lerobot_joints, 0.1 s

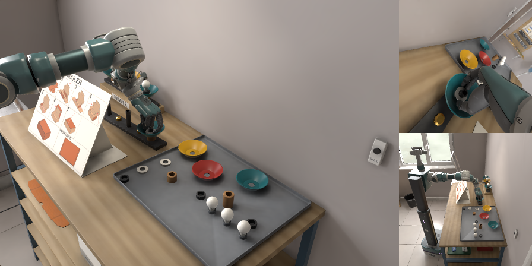R joints 5 100 -42 90 -103 82 -35, 249 -638 70, 0 1 -100, -80 -60 0, 35, tips 15 18 125, 24 68 126, 6 67 124, -10 42 58, -22 40 53. Torso joints 789. Base. Camera -910 -245 787, 76 -39 -52, -44 -90 3
{"j1.pos": 4.5, "j2.pos": 100.2, "j3.pos": -42.4, "j4.pos": 89.9, "j5.pos": -102.6, "j6.pos": 81.7, "j7.pos": -35.4, "grip.pos": 36, "thumb_x.pos": 15.2, "thumb_y.pos": 17.8, "thumb_z.pos": 124.6, "index_x.pos": 24.0, "index_y.pos": 67.8, "index_z.pos": 125.7, "middle_x.pos": 5.7, "middle_y.pos": 67.2, "middle_z.pos": 124.3, "ring_x.pos": -10.2, "ring_y.pos": 42.0, "ring_z.pos": 58.4, "little_x.pos": -21.7, "little_y.pos": 40.4, "little_z.pos": 52.9, "t1.pos": 788.9, "forward.pos": 0.0, "left.pos": 0.0, "turn_left.pos": 0.0}

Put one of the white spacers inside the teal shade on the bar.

{"j1.pos": 4.6, "j2.pos": 100.2, "j3.pos": -42.3, "j4.pos": 90.0, "j5.pos": -102.7, "j6.pos": 81.7, "j7.pos": -35.4, "grip.pos": 52, "thumb_x.pos": 15.2, "thumb_y.pos": 10.8, "thumb_z.pos": 124.6, "index_x.pos": 24.0, "index_y.pos": 76.8, "index_z.pos": 125.7, "middle_x.pos": 5.7, "middle_y.pos": 78.2, "middle_z.pos": 125.3, "ring_x.pos": -10.2, "ring_y.pos": 40.0, "ring_z.pos": 61.4, "little_x.pos": -21.7, "little_y.pos": 39.4, "little_z.pos": 56.9, "t1.pos": 788.9, "forward.pos": -0.1, "left.pos": 0.0, "turn_left.pos": 0.0}
